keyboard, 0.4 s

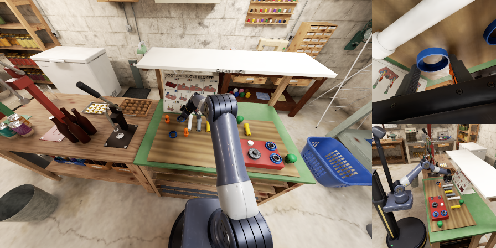R -35 642 656, -46 87 19, -36 1 -93, 57. Base. Camera 703, 0 73 68, 100 0 0

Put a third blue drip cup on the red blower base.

> d71 r40 s60 i1 q23 l7 x9
